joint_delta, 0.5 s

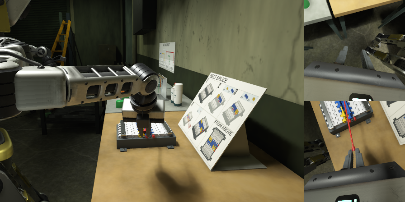R joints 102 108 -105 114 -71 65 -47, 338 -415 968, 35 40 -84, 75 -66 0, 9. L joints 51 102 -54 136 -74 58 -28, 314 280 994, 23 -40 -89, -87 -50 0, 41. Torso joints 421. Base. Camera -40 -901 1217, 62 75 -24, 77 -63 2

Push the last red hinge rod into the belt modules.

R460455401385577452250491 B500500500
